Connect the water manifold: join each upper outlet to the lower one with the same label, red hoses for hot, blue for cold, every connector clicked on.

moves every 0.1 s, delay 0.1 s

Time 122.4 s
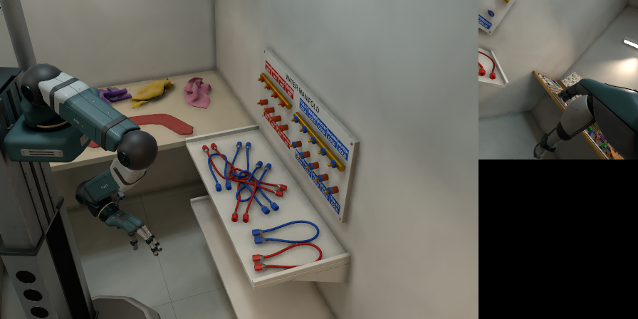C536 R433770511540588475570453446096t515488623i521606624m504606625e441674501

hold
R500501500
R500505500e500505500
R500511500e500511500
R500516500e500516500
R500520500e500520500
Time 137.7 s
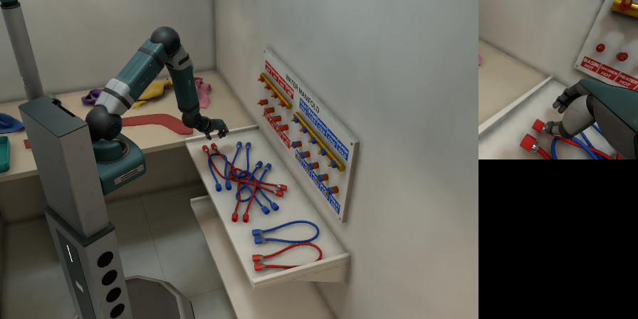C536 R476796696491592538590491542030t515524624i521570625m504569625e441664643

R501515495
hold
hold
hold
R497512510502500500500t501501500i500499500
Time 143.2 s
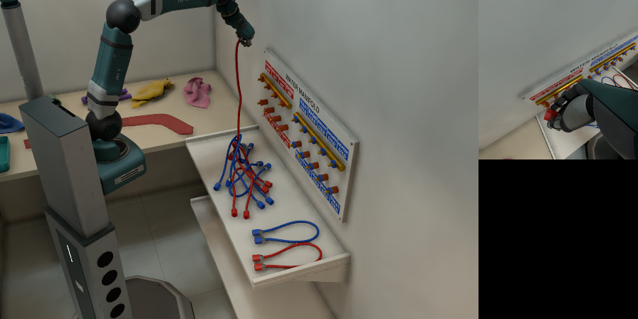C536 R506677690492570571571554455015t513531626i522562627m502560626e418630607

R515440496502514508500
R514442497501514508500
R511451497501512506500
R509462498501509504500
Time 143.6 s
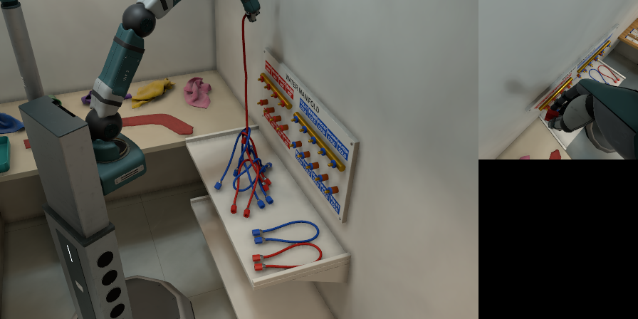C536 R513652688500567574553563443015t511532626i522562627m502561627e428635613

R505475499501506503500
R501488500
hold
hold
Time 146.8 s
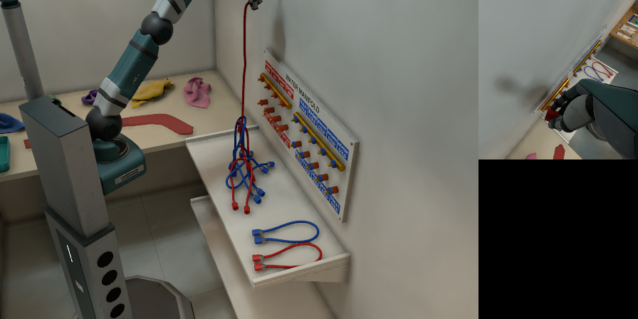C536 R515644688503567574547565440015t510532626i522562627m502562627e439645621

hold
hold
hold
hold
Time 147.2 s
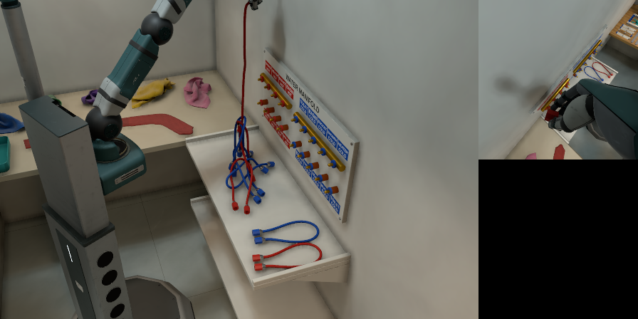C536 R515644688503567574547565440015t510532626i522562627m502562627e439645621

hold
hold
hold
hold
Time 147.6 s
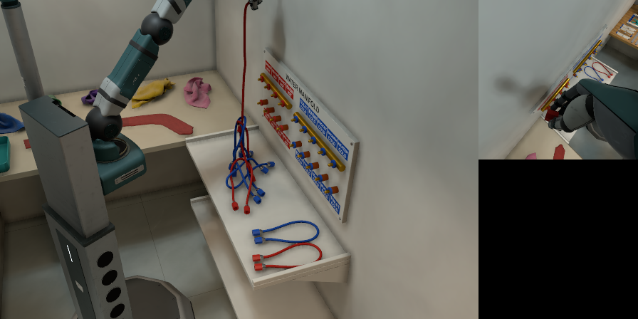C536 R515644688503567574547565440015t510532626i522562627m502562627e439645621

hold
hold
hold
hold
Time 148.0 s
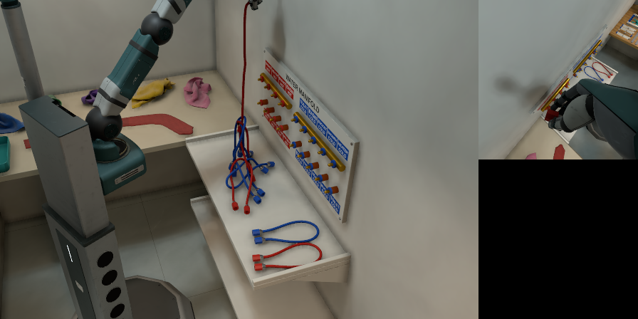C536 R515644688503567574547565440015t510532626i522562627m502562627e439645621

hold
hold
hold
hold
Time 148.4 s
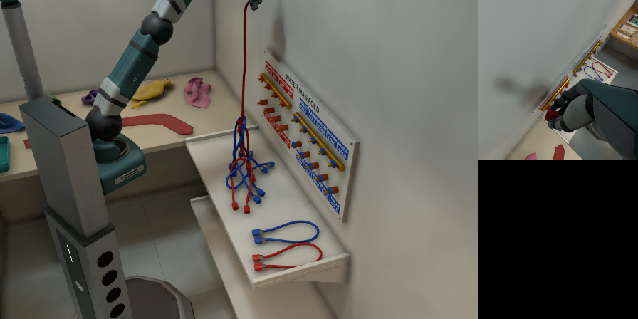C536 R515644688503567574547565440015t510532626i522562627m502562627e439645621

hold
hold
hold
R496508505
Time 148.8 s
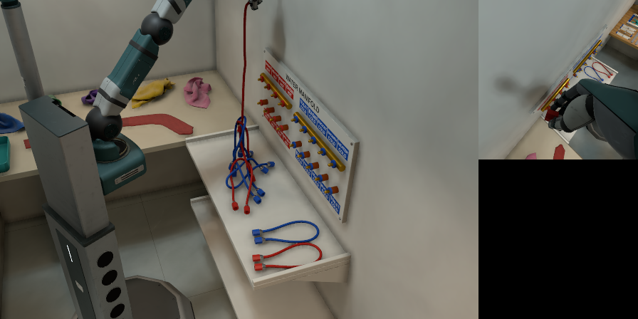C536 R515644688503567574547565440015t510532626i522562627m502562627e439645621

R493519510500499502500
R488529515
R487537519500500502500
R486540521500500503500
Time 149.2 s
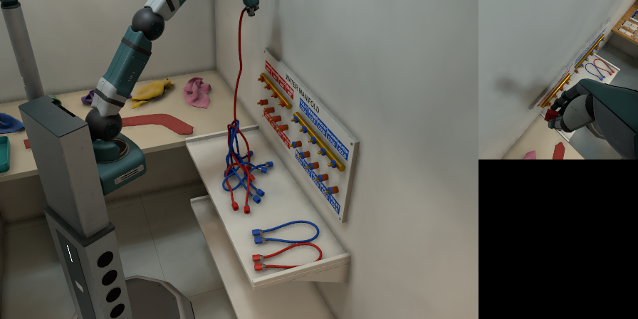C536 R511653693501567575546566441015t511532626i522562627m502561627e433640619

R486540521500500503500
R486539521500500503500
R485539521
R485539521500499502500
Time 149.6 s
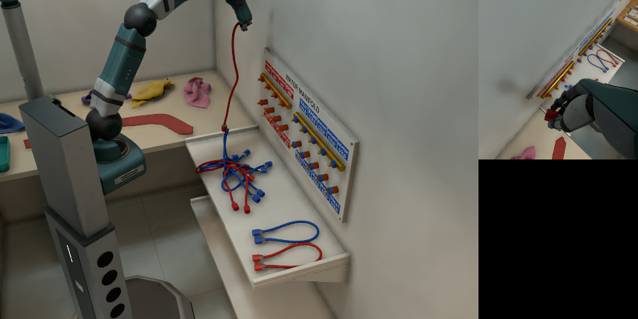C536 R505670702498567575543568441015t511532626i522562627m502561627e428637619

R485539521500499503500
R486539521499500503500
R486540521500500503500
R486541520500500502500
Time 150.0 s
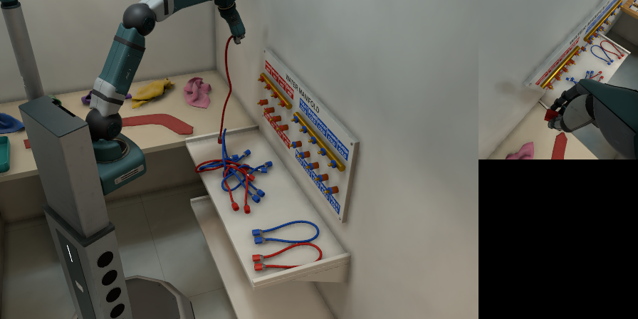C536 R499687711496567574541569440015t511532626i522562627m502561627e426638622

R488541517500501502500
R491543510499502503500
R495545503499504503500
R500545496500505502500
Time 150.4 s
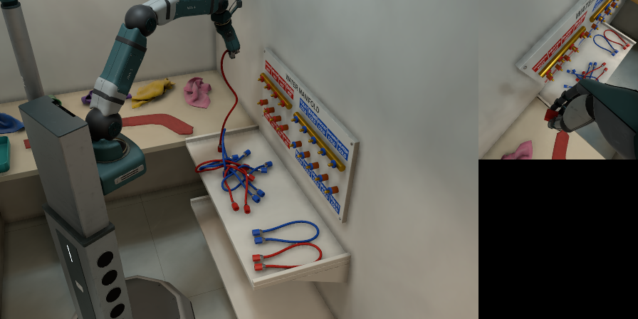C536 R494705717495567574538570439015t511532626i522562627m502561627e426640626

R503545489500506502500
R506544484500506502500
R508543482499506502500
R509542482499507502500
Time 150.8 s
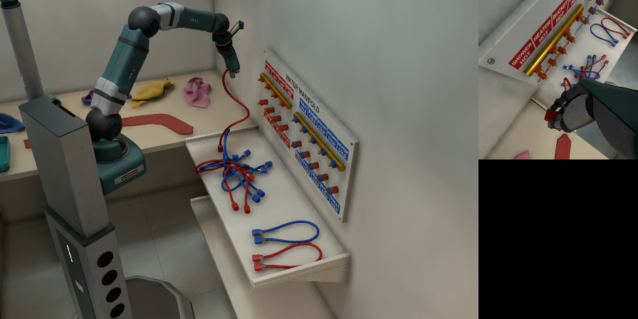C536 R496724712499567574531571436015t511532626i522562627m502561627e428642627

R509543482500507502500
R508542481500507501500
R508543481500507502500
R511542482499507502500
